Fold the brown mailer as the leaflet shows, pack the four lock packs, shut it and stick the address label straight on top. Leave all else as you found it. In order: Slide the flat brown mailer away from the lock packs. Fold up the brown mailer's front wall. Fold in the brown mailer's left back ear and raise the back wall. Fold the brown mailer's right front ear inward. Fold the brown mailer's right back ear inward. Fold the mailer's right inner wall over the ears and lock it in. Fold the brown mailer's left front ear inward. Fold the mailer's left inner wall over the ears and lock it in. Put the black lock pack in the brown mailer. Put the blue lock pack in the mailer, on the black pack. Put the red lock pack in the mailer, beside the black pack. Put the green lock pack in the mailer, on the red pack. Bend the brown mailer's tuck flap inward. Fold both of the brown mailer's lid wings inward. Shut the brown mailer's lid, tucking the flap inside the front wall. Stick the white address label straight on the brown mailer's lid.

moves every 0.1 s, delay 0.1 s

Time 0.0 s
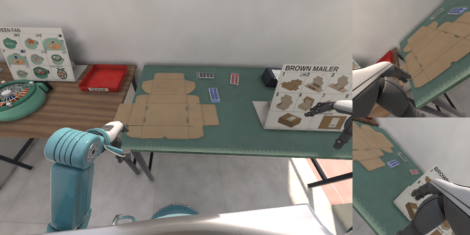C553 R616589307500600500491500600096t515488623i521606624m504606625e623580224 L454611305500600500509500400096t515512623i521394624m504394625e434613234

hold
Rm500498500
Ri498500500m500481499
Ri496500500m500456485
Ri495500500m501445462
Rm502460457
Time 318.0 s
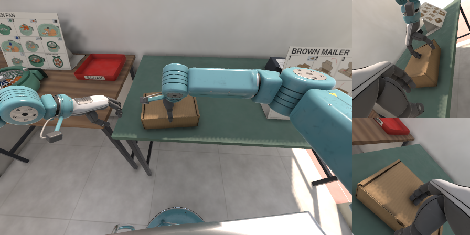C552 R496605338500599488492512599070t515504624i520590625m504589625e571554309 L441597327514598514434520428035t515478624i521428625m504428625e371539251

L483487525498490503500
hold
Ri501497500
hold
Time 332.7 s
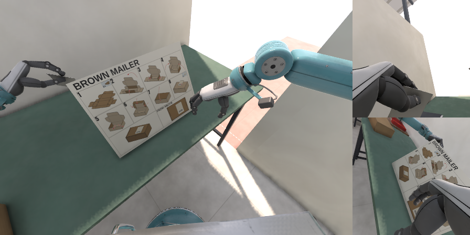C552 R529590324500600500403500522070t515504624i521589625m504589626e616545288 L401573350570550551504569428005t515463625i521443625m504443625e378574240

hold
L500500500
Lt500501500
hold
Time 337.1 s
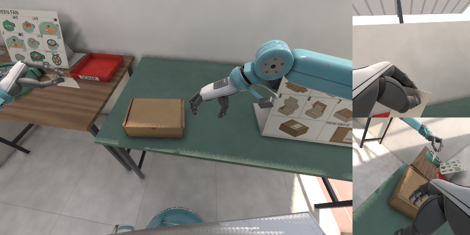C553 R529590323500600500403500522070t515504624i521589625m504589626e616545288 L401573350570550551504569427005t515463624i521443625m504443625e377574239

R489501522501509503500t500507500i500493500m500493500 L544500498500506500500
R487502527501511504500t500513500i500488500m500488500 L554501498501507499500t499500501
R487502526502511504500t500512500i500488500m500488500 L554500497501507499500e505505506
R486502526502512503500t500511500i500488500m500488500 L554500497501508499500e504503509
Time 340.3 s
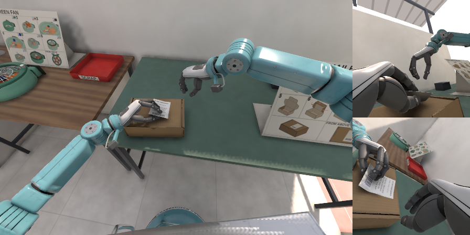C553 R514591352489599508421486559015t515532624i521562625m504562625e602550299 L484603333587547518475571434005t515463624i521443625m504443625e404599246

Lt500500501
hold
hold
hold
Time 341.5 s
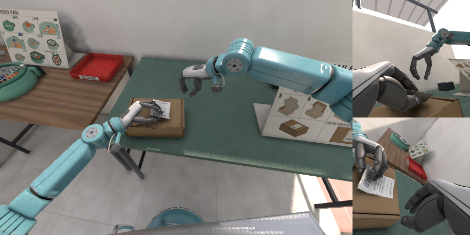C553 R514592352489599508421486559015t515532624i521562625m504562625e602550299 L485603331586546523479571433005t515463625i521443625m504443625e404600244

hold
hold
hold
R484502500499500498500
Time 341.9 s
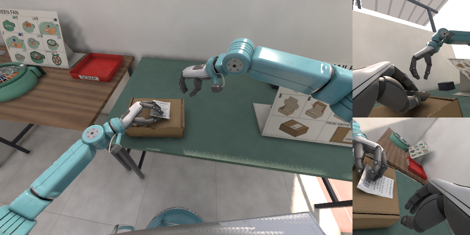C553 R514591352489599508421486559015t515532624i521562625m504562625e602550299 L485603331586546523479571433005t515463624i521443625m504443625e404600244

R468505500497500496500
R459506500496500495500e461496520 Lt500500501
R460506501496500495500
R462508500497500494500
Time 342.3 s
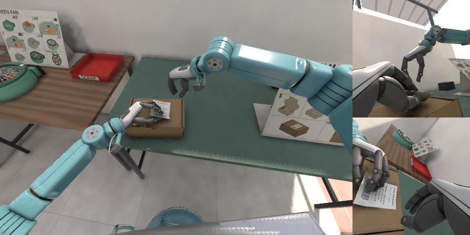C553 R501593351494600504420493559015t515532624i521562625m504562625e592550304 L485603331586546523479571433005t515463624i521443625m504443625e404600244

R464512500497500495500
R471522499496500495500
R480529499496500495500
R490524499 Lt499500500
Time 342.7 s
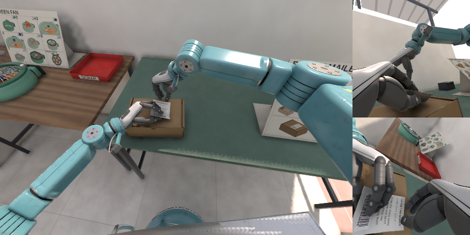C553 R488601351502600497420503560015t515532624i521562625m504562625e575550309 L485603331586546523479571433005t515463625i521443625m504443625e404600244

R497515500
R500511500
R501512499 Lt500500499
R502513499i500502501
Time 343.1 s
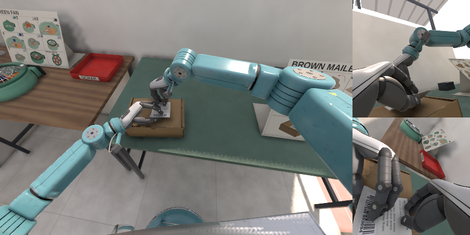C552 R486605352503600498420503560013t515532624i521559624m504561624e570554309 L485603331586546523479571433005t514463625i521443625m504443625e404600244

Ri500504501m500502501
Ri500505502
Rm500503501
Ri501506502
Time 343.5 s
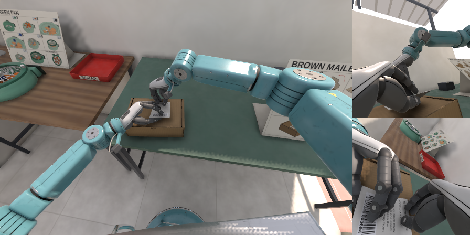C552 R486605352502600498420503560013t515532624i521559624m504560624e570554309 L485603331586546523479571433005t515463624i521443625m504443625e404600244

Rt501500500i501507502m500504502 Lt501500501
hold
Ri501508503 L500500502t501508500i500494500m500493500
Ri501509503 L501499503t501509500i500493500
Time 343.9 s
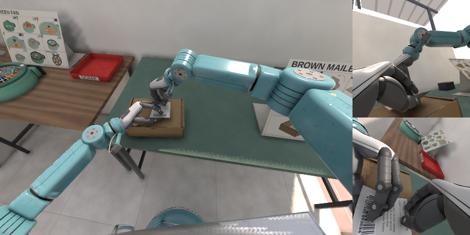C552 R486605352502600498420503560013t515532624i521559624m504561624e571554309 L485603331586546523479571433006t515463625i521443625m504443625e404600244

Rt501499500m499504502 L500498500t501509500
Rt500499500i501510503 L498497493t501506500
Ri501511503m499504502 L497498486t502504500
Rt499500500m500505502 L497499482t505503500
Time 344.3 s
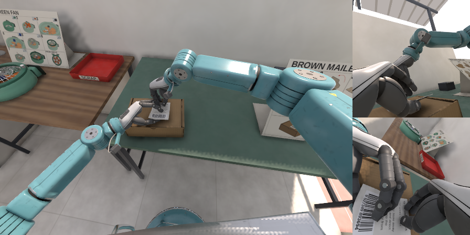C552 R486605351502600498420503559014t516531624i521559625m504561625e571554309 L485602330586546523479571433021t513472624i521436625m504437625e403600244

Ri501512502m500505502 L495500484t501498500
L496500485t500497500
Ri500512503 L487498487500500501500t499497500e485492486
Ri500513503 L471493490500500504500
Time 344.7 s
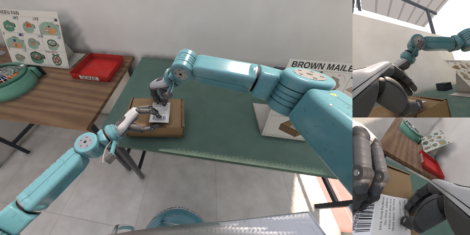C552 R486605352502600498420503559015t515531624i521560624m504562625e571554309 L482601322585547523479571433020t516471624i521436625m504437625e398598236

R502505499m500504503 L458489495501500506500
R502493499499500499500e502492501 L455488497501500507500
R501486492500500500500i501512502e507490501 L456487500500500507500
R499485481502500502500i500501501m501500500e511493500 L457485503500500507500
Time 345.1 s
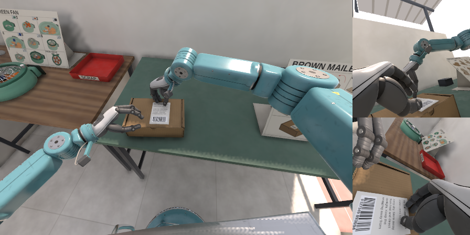C553 R486602350503600498420503559023t515531624i521572627m504566627e572552309 L464596320580555524472569433019t515470624i521436625m504436625e386588230

R498497475i500492499m500497498 L457484506501499506500
R499512480501500502500i499490498 L457484509501499506500
R499520487 L457484510501500507500e484476500
R500519494i500497499 L457484510501500507500
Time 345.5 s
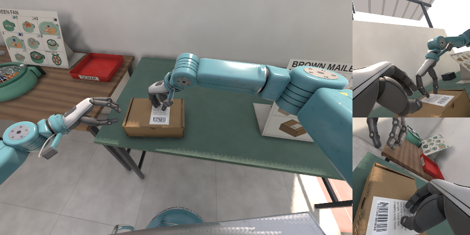C553 R486604342500600500420500560017t515531624i521564626m504563626e575553309 L448590322575561525467567434019t515470624i521436625m504436625e380581229

R500512499m500499500 L467487508500500505500
L484494504
R501512499499500499500t501502500i500499500 L496499502500500501500
Rt501506499i500496499m500498500
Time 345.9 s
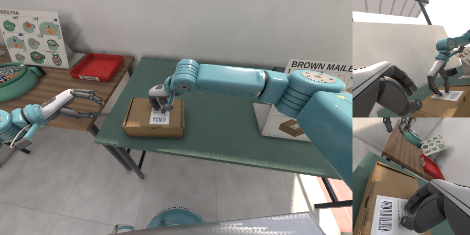C552 R485606342499600501420499560016t515531624i521562625m504561625e576555308 L437586325571565525463566434019t515470624i521436625m504436625e376574230

L500501501
hold
Rt501504499
Rt501503499i500501500m500501500
Rt501502500i500502501
L500501502
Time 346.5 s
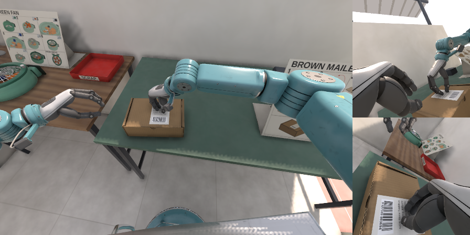C552 R485606342500600500420499560012t514532624i521559624m504560624e575555308 L437586325571566525463566434019t515470624i521436625m504436625e376573230

Rt501503500i500501501 L499502503
Ri500501500 L499502502
Rt501502500
Ri500502501
Rt501501500
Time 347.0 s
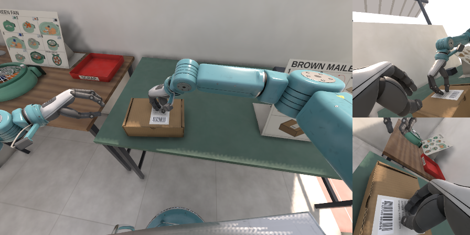C552 R485606342499600500420499560012t514532624i521558625m504561624e575555308 L437587325571566525463566434019t515470624i521436625m504436625e376574230

R501510500
R501503500499500499500t501501500i500503500
R500497502
R498497508499500498500t501500500 L500500501
R497500513t500499501i500502501m500501501
R498508509
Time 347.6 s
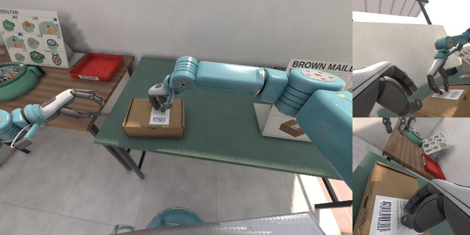C553 R485605343502600499420502560013t515533624i521561625m504561625e573554309 L437586325571566525463566434019t515470624i521436625m504436625e376574230

R499512504t500499500
R501512501m500502501
R502509500m500503501
R502498497i501504501
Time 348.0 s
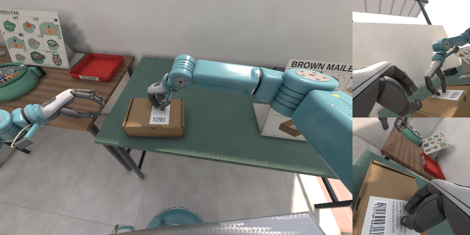C552 R484606345501600499420501559013t515531624i521559625m504560624e573554309 L437587326571566525463566434019t515470624i521436625m504436625e376574231

R502486492i501505501m500504501e504489502
R500483480e506488501
R500491470i499500500m501500500
R500507470i499498500m500499500
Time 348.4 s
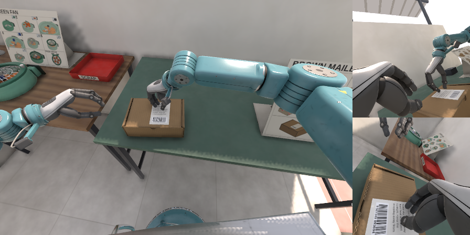C553 R485601339502600499420502560017t515531624i522564626m504564625e575551309 L437587325571566525463566434019t515470624i521436625m504436625e376574230

R501517477i500498500
R500519487
R500515495
R500511498
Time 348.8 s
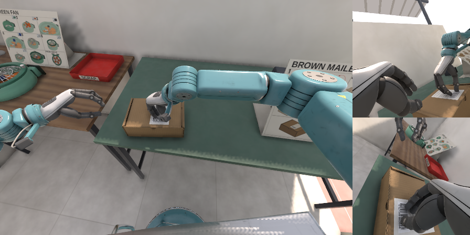C553 R485606332501600500420501560015t515531624i521561625m504562625e576555308 L437587325571566525463566434019t515470624i521436625m504436625e376574230

hold
Ri500502501
Ri500503501
hold
Rm500502501
Ri501504501
R501499498499501499500t501494501i501511501m501509501 Lt500506500i500494500m500493500
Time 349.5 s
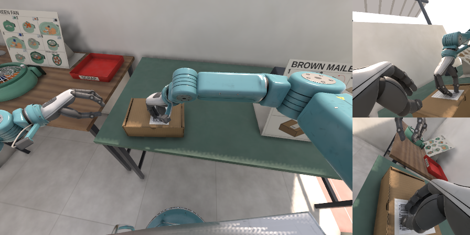C552 R484606332500600500420500560014t515531624i521560625m504561625e576556308 L437587326571566525463566434019t515470624i521436625m504436625e376574230

R502480498500503501500t501486500i501519500m501517501 Lt500512500i500488500m500488500
R508463498502504503500t500483500i500524499m501517500 Lt500516500i500484500m500485500
R519458496504505504500t500483500i500517500m500517500e523479498 Lt500516500i500484500m500484500
R532468494504505504500t500488500i499508500m499510500
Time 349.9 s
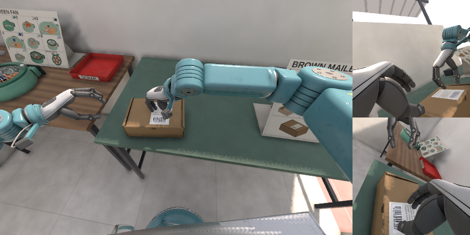C553 R487596331498600502423497563048t515517624i522582625m505578625e579553308 L437587325571566525463566434046t515484624i521422625m504423625e376574230

R542482493503505504500i500501500
R548491492503504503500
R549494492503504503500i500499500
R549495492503505504500
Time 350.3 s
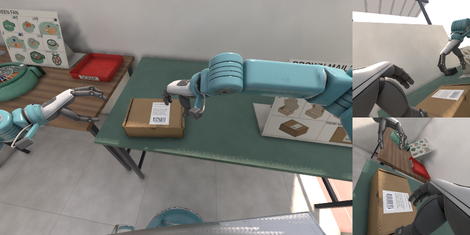C553 R507588327492599509428488568063t515508625i521586625m504586626e602549299 L437587325571566525463566434062t515491624i521415625m504414625e376574230

R549495492503505504500
R539496493502504503500e537493469
R519498496501502501500
hold
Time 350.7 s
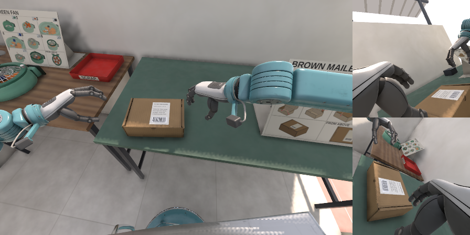C552 R522586325487598513433482572063t515508624i521585625m504586626e615547288 L437587325571566525463566434062t515492624i521414625m504414625e376574230

hold
hold
hold
hold
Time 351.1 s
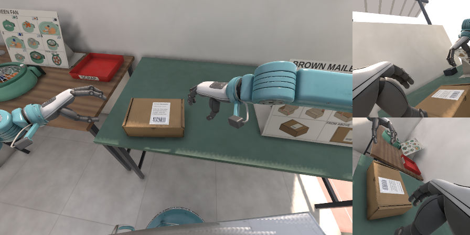C553 R522586325488598513433483572063t515508624i521585625m504586626e617547287 L437587325571566525463566434062t515492624i521414625m504414625e376574230

L500500499
hold
hold
hold
hold
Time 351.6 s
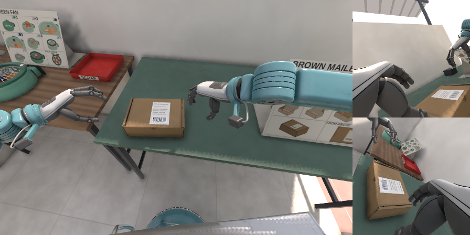C553 R522586325488598513433483572063t515508624i521585625m504586626e617547287 L437586325571566525463566434062t515492624i521414625m504414625e376574230

hold
hold
hold
hold
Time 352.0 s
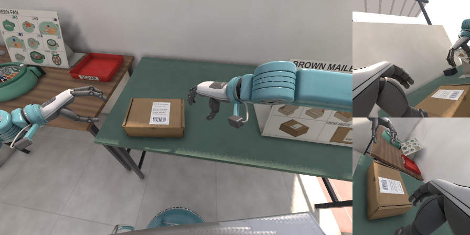C553 R522586325488598513433483572063t515508624i521585625m504586626e617547287 L437586325571566525463566434062t515492624i521414625m504414625e376574230

hold
hold
hold
hold
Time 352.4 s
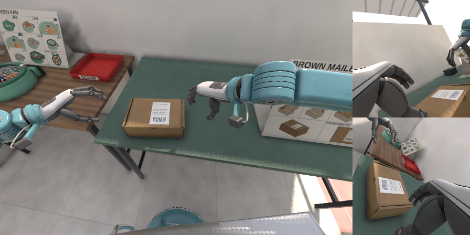C553 R522586325488598513433483572063t515508624i521585625m504586626e617547287 L437586325571566525463566434062t515492624i521414625m504414625e376574230

done
